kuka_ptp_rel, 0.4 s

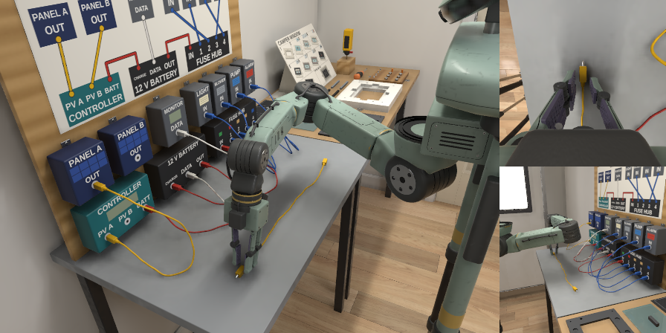R joints 30 100 -81 127 101 -79 7, 534 265 29, 0 21 -98, 100 1 0, 24. Torso joints 591. Base. Camera 174 795 648, 45 -73 -51, -87 -49 -6

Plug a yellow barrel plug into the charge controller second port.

PTP_REL {A1 -0.06, A2 -0.49, A3 -0.82, A4 0.22, A5 -0.89, A6 0.38, A7 0.00}
